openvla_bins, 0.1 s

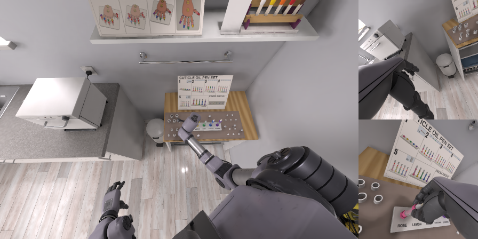R 94 13 910, -1 40 92, 44 -82 37, 10, tips 15 33 124, 21 58 126, 5 58 125, -12 42 56, -28 39 51. L -290 395 625, 0 40 92, 41 84 -36, 96, tips 15 12 123, 26 -105 124, 5 -106 125, -16 -106 122, -40 -102 103. Base. Camera 960, 0 -40 -92

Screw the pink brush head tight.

128 128 129 128 146 170 0 128 128 128 128 128 128 128 128 128 128 128 128 128 128 128 128 128 128 128 128 128 255 128 128 128 128 128 128 128 128 128 128 128 128 128 128 128 128 128 128
